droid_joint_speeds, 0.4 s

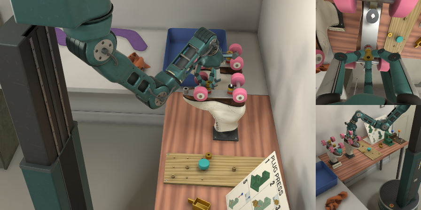R joints -54 30 91 12 -83 164, 359 427 281, 0 0 -100, -29 -96 0, 19, tips 0 -18 151, 15 9 152, -16 9 151. Torso joints 830. Base. Camera 466 -884 1261, -18 75 -64, 98 22 -2

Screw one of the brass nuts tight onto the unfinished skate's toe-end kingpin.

[-0.01, -0.01, 0.03, -0.05, 0.00, 0.09, 0.97, 0.000, 0.000, 0.000, 0.000, 0.000, 0.000, 0.000, 0.000, 0.000, 0.000, 0.000, 0.000, 0.000]
